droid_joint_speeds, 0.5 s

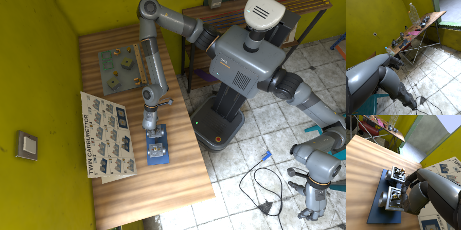R joints 119 77 -135 127 56 -25 67, 553 -156 122, 0 2 -100, 90 44 1, 0, tips 15 38 107, 24 48 107, 6 45 64, -14 43 56. L joints -15 71 34 130 51 -103 65, 423 509 239, 1 0 -100, -64 -77 0, 96, tips 17 13 122, 29 -106 123, 6 -107 125, -18 -107 121. Torso joints 605. Base. Camera 710 148 1064, -27 -28 -92, -65 76 -3

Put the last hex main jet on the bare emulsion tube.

[0.00, 0.00, 0.00, 0.00, 0.00, 0.00, 0.00, 0.92, -0.001, -0.026, 0.005, 0.004, 0.034, 0.006, 0.000, -0.002, 0.022, 0.000, -0.005, 0.019, 0.00, 0.00, 0.00, 0.00, 0.00, 0.00, 0.00, 0.00, 0.000, 0.000, 0.000, 0.000, 0.000, 0.000, 0.000, 0.000, 0.000, 0.000, 0.000, 0.000, 0.000, 0.000, 0.000, 0.000]
